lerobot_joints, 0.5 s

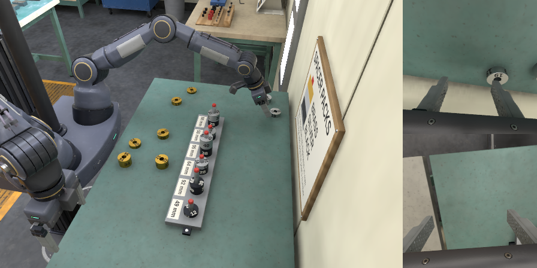R joints 17 -4 -12 103 -19 73 -24, 311 -431 1063, 0 0 -100, 0 100 0, 110. L joints 1 59 -1 48 -28 46 16, 753 261 928, 46 7 -89, -13 99 1, 64. Torso joints 510. Base. Camera 670 -739 1666, -13 73 -67, 98 19 1
{"right_j1.pos": 16.5, "right_j2.pos": -4.1, "right_j3.pos": -11.7, "right_j4.pos": 102.6, "right_j5.pos": -19.3, "right_j6.pos": 72.5, "right_j7.pos": -23.8, "right_grip.pos": 100, "left_j1.pos": 1.5, "left_j2.pos": 59.4, "left_j3.pos": -1.0, "left_j4.pos": 48.3, "left_j5.pos": -28.2, "left_j6.pos": 45.6, "left_j7.pos": 15.5, "left_grip.pos": 59, "t1.pos": 510.2, "forward.pos": 0.0, "left.pos": 0.0, "turn_left.pos": 0.0}

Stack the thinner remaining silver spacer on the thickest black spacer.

{"right_j1.pos": 16.5, "right_j2.pos": -4.1, "right_j3.pos": -11.7, "right_j4.pos": 102.7, "right_j5.pos": -19.3, "right_j6.pos": 72.5, "right_j7.pos": -23.8, "right_grip.pos": 100, "left_j1.pos": 8.1, "left_j2.pos": 68.0, "left_j3.pos": 1.0, "left_j4.pos": 31.5, "left_j5.pos": -26.2, "left_j6.pos": 45.8, "left_j7.pos": 8.5, "left_grip.pos": 59, "t1.pos": 510.3, "forward.pos": 0.0, "left.pos": 0.0, "turn_left.pos": 0.0}
